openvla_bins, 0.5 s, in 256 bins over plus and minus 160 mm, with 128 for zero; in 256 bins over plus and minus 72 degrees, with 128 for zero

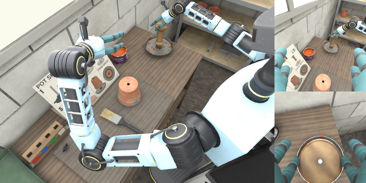R 145 -431 1121, -40 8 91, 71 -60 36, 100, tips 19 -58 131, 19 58 131, -19 46 134, -19 -46 134. L -119 -178 605, 20 -52 83, 98 10 -17, 112, tips 19 66 131, 19 -66 131, -19 -66 131, -19 66 131. Base. Camera 935, -1 -53 -85

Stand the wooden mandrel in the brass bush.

132 117 99 128 128 128 254 128 122 128 128 134 128 128 149 129 128 108 129 128 128 128 128 128 128 255 128 128 128 128 128 128 128 128 128 128 128 128 128 128 128
